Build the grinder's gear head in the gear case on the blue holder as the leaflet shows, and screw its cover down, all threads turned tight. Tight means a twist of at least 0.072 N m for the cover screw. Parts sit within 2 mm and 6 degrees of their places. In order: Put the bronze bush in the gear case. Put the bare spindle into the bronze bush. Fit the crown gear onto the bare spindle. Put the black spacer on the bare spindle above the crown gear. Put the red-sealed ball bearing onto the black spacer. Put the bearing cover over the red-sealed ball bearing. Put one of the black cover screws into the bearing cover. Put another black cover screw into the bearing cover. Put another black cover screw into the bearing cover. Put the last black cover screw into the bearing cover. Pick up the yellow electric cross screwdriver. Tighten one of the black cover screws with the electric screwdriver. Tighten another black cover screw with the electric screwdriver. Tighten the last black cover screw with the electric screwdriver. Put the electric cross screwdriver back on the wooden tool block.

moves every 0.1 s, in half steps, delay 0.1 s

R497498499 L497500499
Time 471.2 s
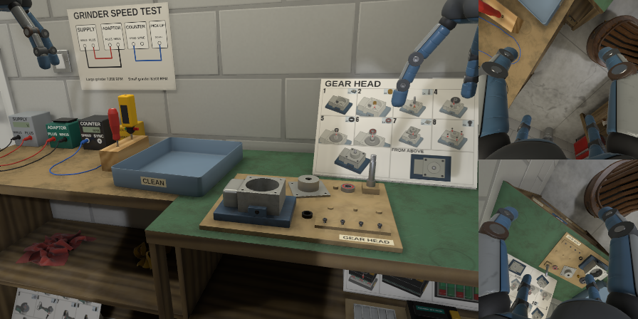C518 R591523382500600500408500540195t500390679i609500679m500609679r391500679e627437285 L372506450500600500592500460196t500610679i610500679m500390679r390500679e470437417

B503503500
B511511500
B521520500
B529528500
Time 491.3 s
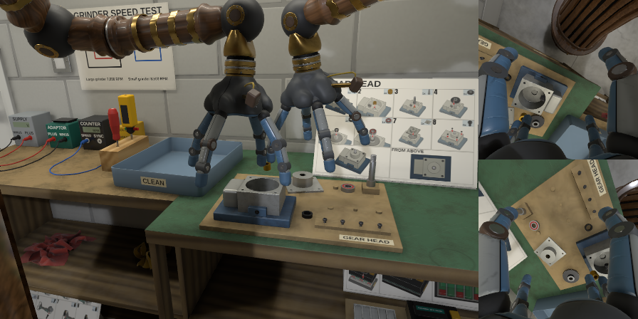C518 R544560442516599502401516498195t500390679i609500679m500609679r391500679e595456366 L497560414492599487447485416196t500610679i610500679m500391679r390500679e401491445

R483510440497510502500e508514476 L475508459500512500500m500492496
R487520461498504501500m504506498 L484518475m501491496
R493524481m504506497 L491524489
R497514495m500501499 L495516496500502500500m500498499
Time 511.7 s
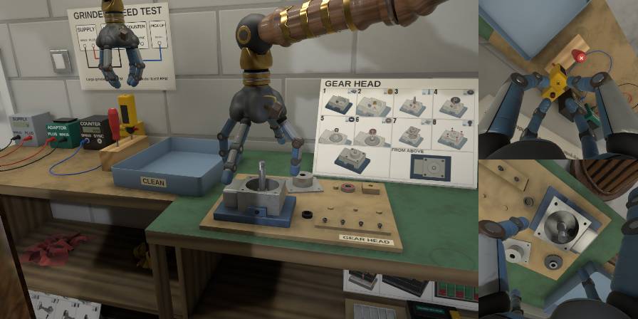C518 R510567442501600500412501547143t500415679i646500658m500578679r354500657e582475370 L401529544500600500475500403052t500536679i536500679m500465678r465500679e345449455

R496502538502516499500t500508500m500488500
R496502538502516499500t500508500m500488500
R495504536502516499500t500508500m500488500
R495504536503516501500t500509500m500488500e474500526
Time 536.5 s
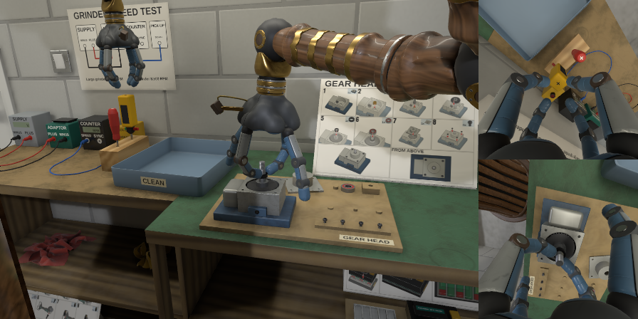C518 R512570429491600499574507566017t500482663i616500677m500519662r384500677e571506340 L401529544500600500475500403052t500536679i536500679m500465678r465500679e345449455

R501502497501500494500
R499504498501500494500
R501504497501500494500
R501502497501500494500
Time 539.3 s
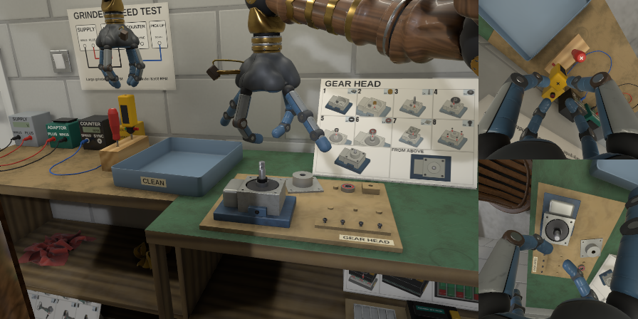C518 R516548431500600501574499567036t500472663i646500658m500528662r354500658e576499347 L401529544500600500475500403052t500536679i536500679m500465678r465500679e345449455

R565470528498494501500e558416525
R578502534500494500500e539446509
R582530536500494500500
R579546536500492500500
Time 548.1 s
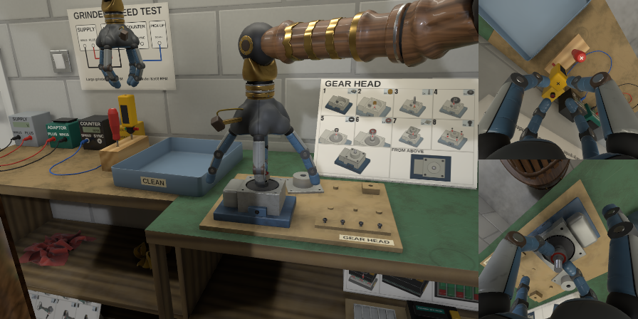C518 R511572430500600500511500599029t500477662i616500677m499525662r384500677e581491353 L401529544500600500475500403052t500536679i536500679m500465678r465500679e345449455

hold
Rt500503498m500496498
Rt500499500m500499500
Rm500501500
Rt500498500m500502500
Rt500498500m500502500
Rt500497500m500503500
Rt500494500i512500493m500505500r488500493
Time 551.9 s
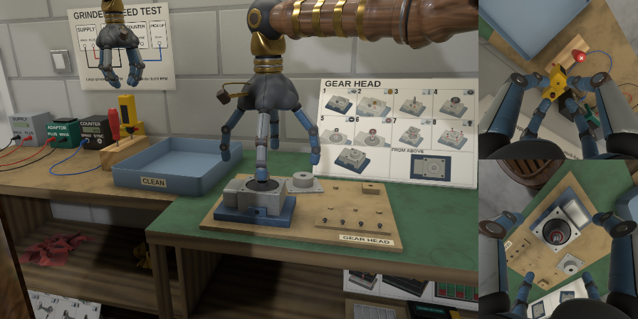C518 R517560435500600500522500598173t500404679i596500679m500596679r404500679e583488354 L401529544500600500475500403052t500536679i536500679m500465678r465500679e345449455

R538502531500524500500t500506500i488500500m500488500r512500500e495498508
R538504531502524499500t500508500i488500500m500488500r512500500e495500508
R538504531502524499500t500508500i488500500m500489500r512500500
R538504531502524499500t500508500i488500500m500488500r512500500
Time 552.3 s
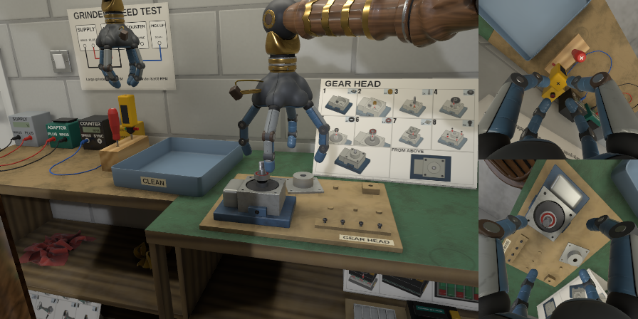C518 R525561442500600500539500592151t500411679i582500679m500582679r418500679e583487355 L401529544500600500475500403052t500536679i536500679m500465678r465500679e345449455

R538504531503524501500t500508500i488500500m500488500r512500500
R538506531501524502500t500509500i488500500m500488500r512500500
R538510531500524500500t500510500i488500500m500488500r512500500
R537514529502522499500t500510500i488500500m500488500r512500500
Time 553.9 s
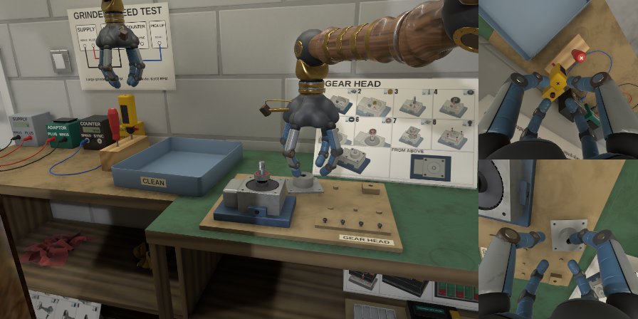C518 R542575458500600500572500570070t500453678i543500678m500543678r458500678e576491359 L401529544500600500475500403052t500536679i536500679m500465678r465500679e345449455

R493498519500504500500
R490498525500506500500
R488498526503506501500
R492498517503504501500e490492525
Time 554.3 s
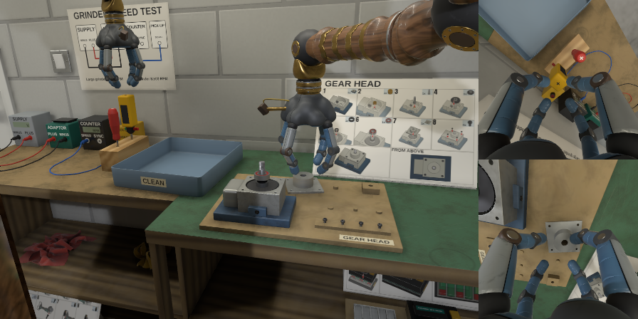C518 R541575462500600499574500568070t500455679i544500679m500545679r456500679e574491363 L401529544500600500475500403052t500536679i536500679m500465678r465500679e345448455

R498498504
R502498496500500500500
hold
hold
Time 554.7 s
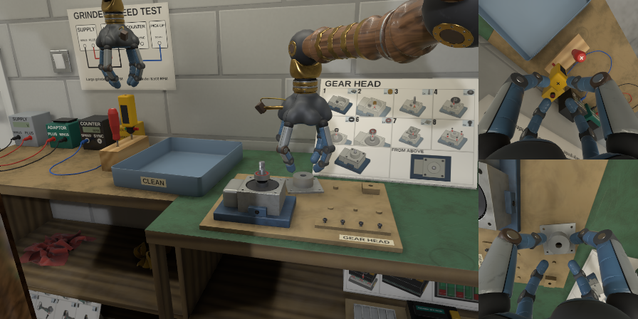C518 R540575464500600500575500566070t500455679i545500679m500545679r456500679e573490366 L401529544500600500475500403052t500536679i536500679m500465678r465500679e345449455

R502510499
R503524501
R502536499
R502542499
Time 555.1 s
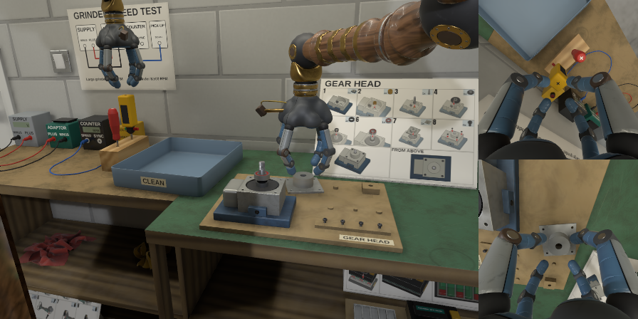C518 R540578465500600500575500566070t500455679i545500679m500545679r456500679e572490366 L401529544500600500475500403052t500536679i536500679m500465678r465500679e345449455

R502536499
R503524498
R502512496
R500504496
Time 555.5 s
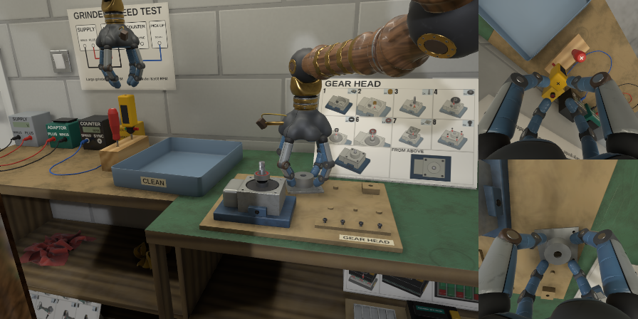C518 R540586465500600500575500566070t500455679i545500679m500545679r456500679e569493366 L401529544500600500475500403052t500536679i536500679m500465678r465500679e345449455

hold
Ri499500500m500499500r501500500
Rt500504500i496500500m500496500r504500500
hold
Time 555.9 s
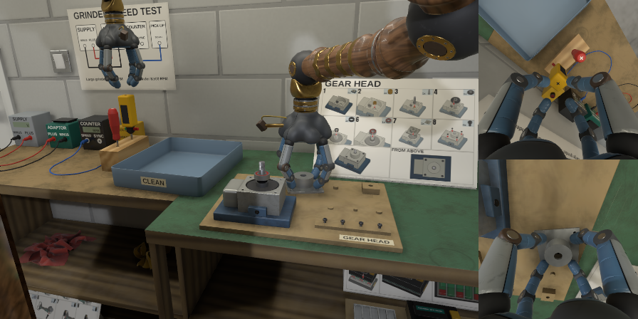C518 R540587465500600500575500566069t500455679i544500679m500544679r456500679e569493366 L401529544500600500475500403052t500536679i536500679m500465678r465500679e345449455

Rt500504500i496500500m500495500r504500500
Rt500504500i496500500m500495500r505500500
Rt500504500i496500500
Rt500504500i496500500m500495500r505500500
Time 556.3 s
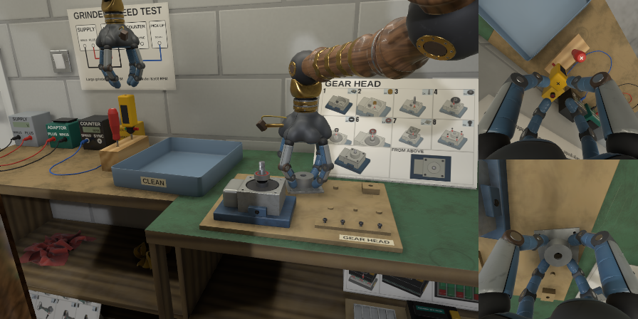C518 R540587465500600500575500566058t500461679i539500679m500539679r461500679e569493366 L401529544500600500475500403052t500536679i536500679m500465678r465500679e345449455

Rt500504500i496500500m500495500r505500500
Rt500504500i496500500m500495500r505500500
Rt500504500i496500500m500495500r505500500
Rt500499500i499500500m500500499r499500500
Rt500506497i492500496m500491496r509500496
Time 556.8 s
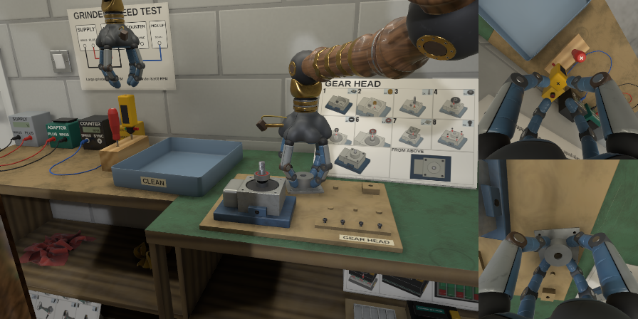C518 R540587465500600500575500566049t500465679i535500679m500534679r466500679e569493366 L401529544500600500475500403052t500536679i536500679m500465678r465500679e345449455

Rt500514494i480500491m500480490r521500490
Rt500521490i471500485m500470485r531500484
Ri471500485m500471485r530500484
hold
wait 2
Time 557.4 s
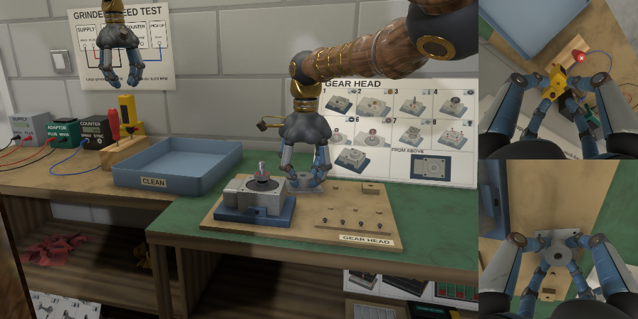C518 R540587465500600500575500566046t500467678i533500678m500532678r468500678e569493366 L401529544500600500475500403052t500536679i536500679m500465678r465500679e345449455

hold
R501496497
hold
R502496499
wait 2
R500480496e505488508
R500460496e513482506
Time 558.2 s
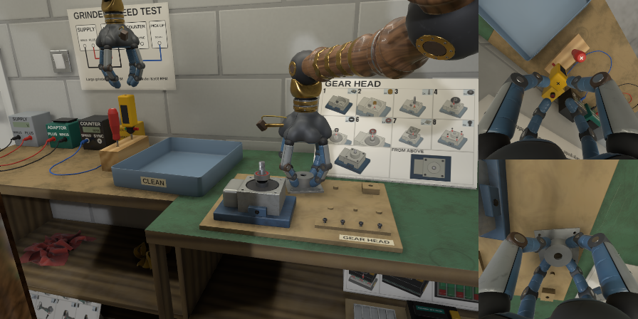C518 R540587465500600500575500566046t500467678i533500678m500532678r468500678e569493366 L401529544500600500475500403052t500536679i536500679m500465678r465500679e345449455

R497436492500502500500e518480503
R492416486e521480499
R485404476500504500500e523480495
R474406462500508500500e521486489
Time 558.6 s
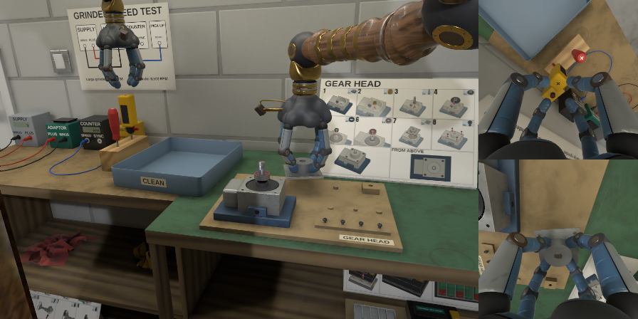C518 R539574464500600500575499566046t500467678i533500678m500532678r468500678e574490365 L401529544500600500475500403052t500536679i536500679m500465678r465500679e345449455

R461416449498510501500e517496485
R452430438498512501500e508504483
R444448429498516501500e501514478
R438462423498516501500e494524475
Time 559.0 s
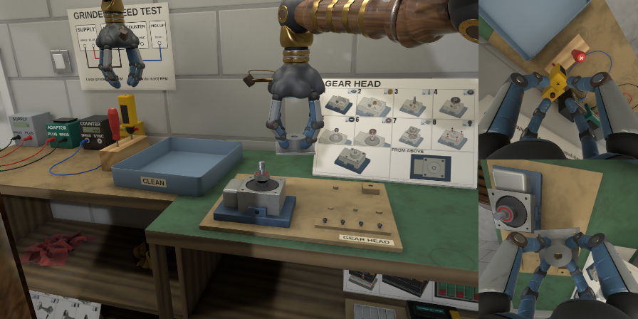C518 R531556454500600501580499560046t500467678i533500678m500532678r468500678e578489359 L401529544500600500475500403052t500536679i536500679m500465678r465500679e345449455

R436474420497516499500e487530475
R440482422497516499500e497514483
R446492432497514502500e507496493
R459500446497512502500e514486500
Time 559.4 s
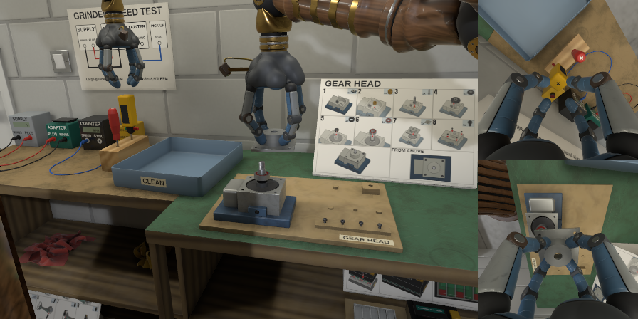C518 R518549437501600501587499550046t500467678i533500678m500532678r468500678e578494352 L401529544500600500475500403052t500536679i536500679m500465678r465500679e345448455

R475514464e516480507
R487524480498504501500e508488505
R496518490
hold
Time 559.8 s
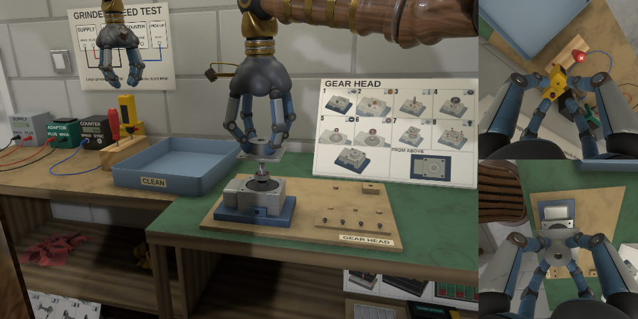C518 R511552430501600501590499544046t500467678i533500678m500532678r468500678e581492352 L401529544500600500475500403052t500536679i536500679m500465678r465500679e345449455

hold
R501496497
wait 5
R502500496
hold
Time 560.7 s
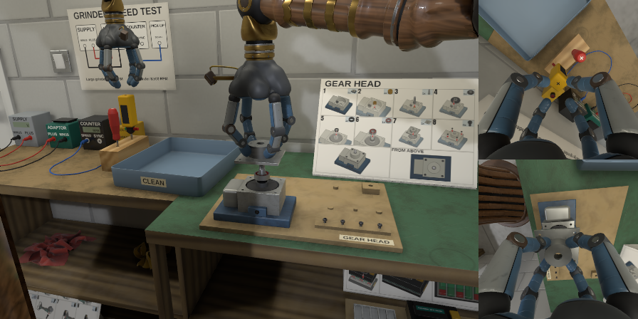C518 R511553429500600500590500544046t500467678i533500678m500532678r468500678e581492351 L401529544500600500475500403052t500536679i536500679m500465678r465500679e345449455

hold
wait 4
R502512499t500520490i472499486
R500530500500498500500
R500536500
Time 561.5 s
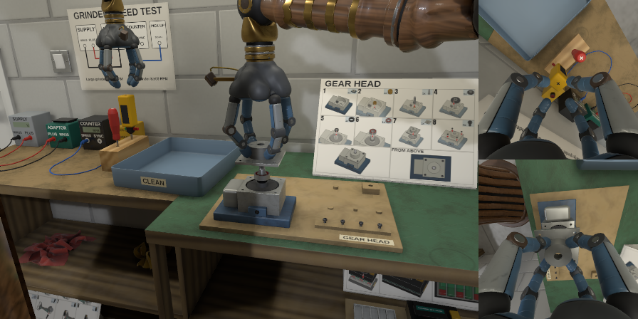C518 R511555429500600500590500544046t500467678i533500678m500532678r468500678e580492351 L401529544500600500475500403052t500536679i536500679m500465678r465500679e345448455

R502532499500498500500
R503522501495500503500
R502512499492500505500
R501504497500500507500e504500495
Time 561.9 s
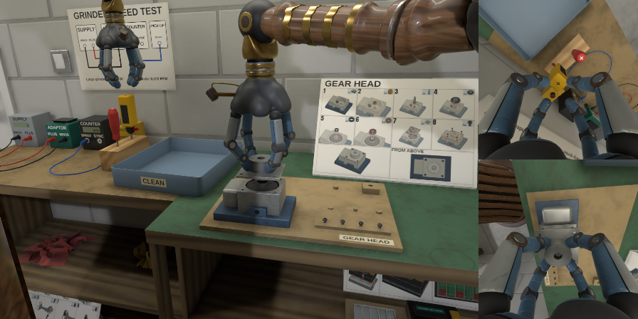C518 R511562430499600498589502545046t500467678i533500678m500532678r468500678e578495351 L401529544500600500475500403052t500536679i536500679m500465678r465500679e345449455

R501502494511500507500
R501502494514500500500
R499502494515500493500
R498502497506500487500
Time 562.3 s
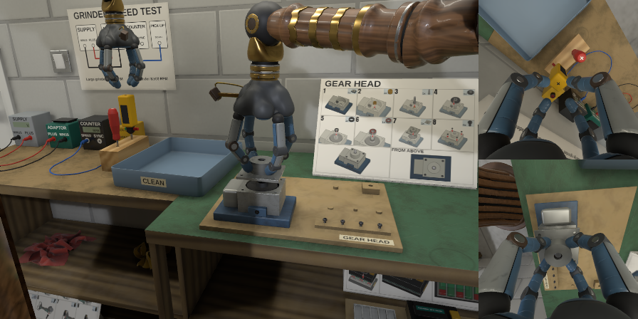C518 R512563430496600502589502545046t500467678i533500678m500532678r468500678e580495347 L401529544500600500475500403052t500536679i536500679m500465678r465500679e345449455

R497502499496500486500m499473486
R498502501487500491500
R501500502486500500500
R502500499489500509500
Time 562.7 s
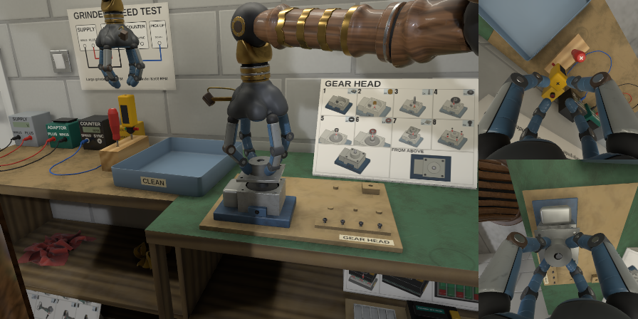C518 R511563430505600500589495545046t500467678i533500678m500532678r468500678e578495352 L401529544500600500475500403052t500536679i536500679m500465678r465500679e345449455

R505502497495500515500
R504506495504500514500
R503506493514500510500e511508465
R501502494515500502500
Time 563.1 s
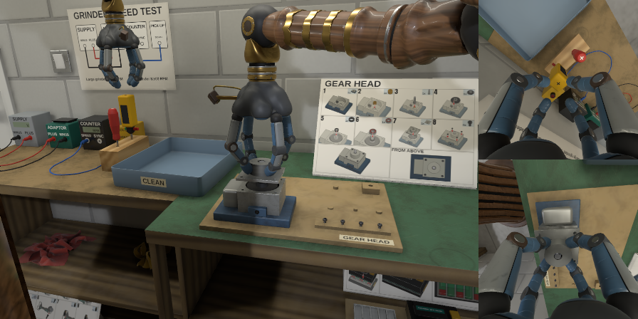C518 R511564430497600496589504545046t500467678i533500678m500532678r468500678e578496350 L401529544500600500475500403052t500536679i536500679m500465678r465500679e345449455

R497500495512500493500
R496502498506500487500
R497502499498500485500
R500500500489502490500
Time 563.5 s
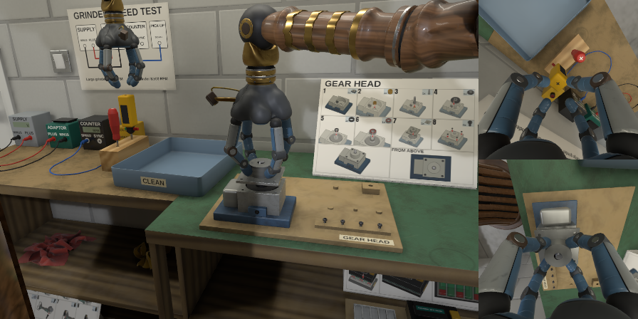C518 R511564430501600505589497546046t500467678i533500678m500532678r468500678e579496347 L401529543500600500475500403052t500536679i536500679m500465678r465500679e345449455

R500500500484502501500
R503500501487500510500
R505498497495500515500
R504496495506500513500
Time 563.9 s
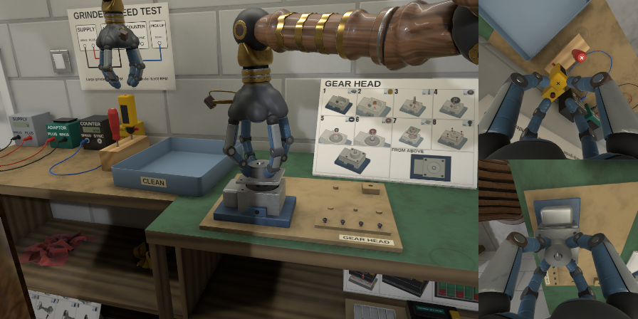C518 R511565430502600495589500545046t500467678i533500678m500532678r468500678e576496353 L401529544500600500475500403052t500536679i536500679m500465678r465500679e345449455

R503496493514500510500
R501498494515500502500
R500498496514500492500e505496497
R496498498505500485500
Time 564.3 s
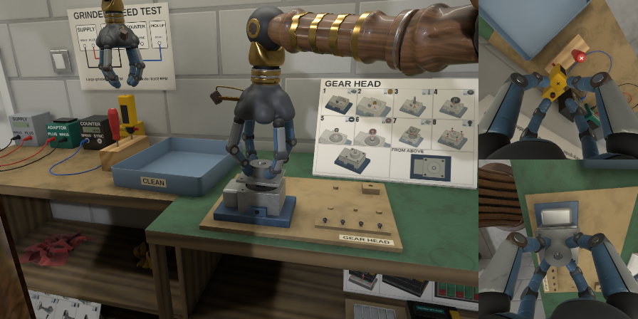C518 R512565430495600503589503545046t500467678i533500678m500532678r468500678e578498345 L401528543500600500475500403052t500536679i536500679m500465678r465500679e345449455

R497498499496500486500
R499502498492500495500
R503502498493500507500
hold
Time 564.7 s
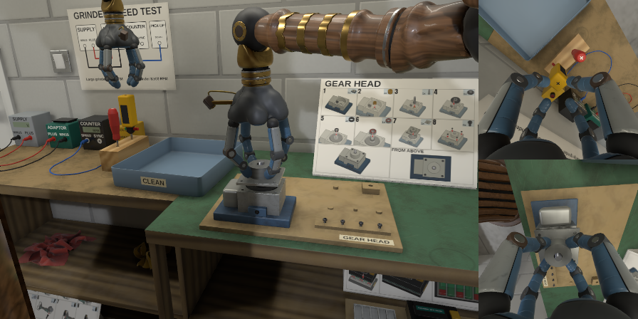C518 R511565430503600502589496545046t500467678i533500678m500532678r468500678e577496350 L401529544500600500475500403052t500536679i536500679m500465678r465500679e345449455

hold
hold
hold
R499498498i472498485m500473486
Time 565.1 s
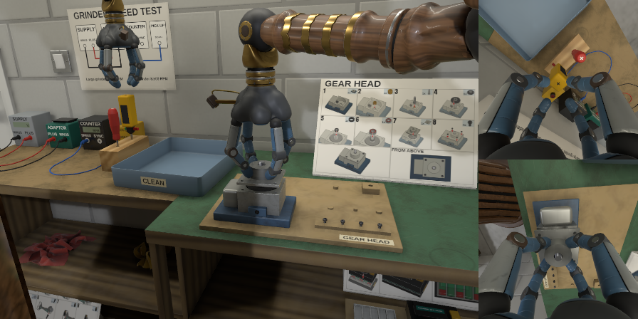C518 R512566430500600500589500545046t500467678i533500678m500532678r468500678e578497349 L401529544500600500475500403052t500536679i536500679m500465678r465500679e345449455

hold
R501504497
R502512496
R502516496
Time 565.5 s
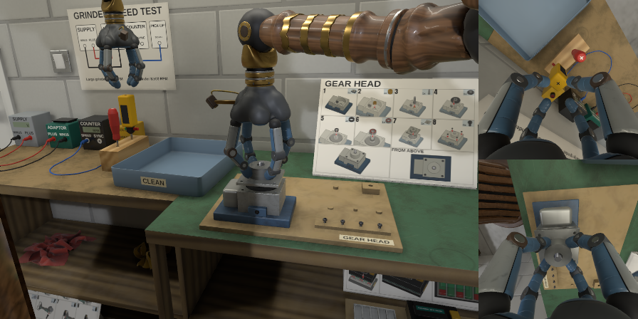C518 R511566430500600500589499545046t500467678i533500678m500532678r468500678e577497349 L401529544500600500475500403052t500536679i536500679m500465678r465500679e345449455

R501516497
R501510497
R501504497
hold
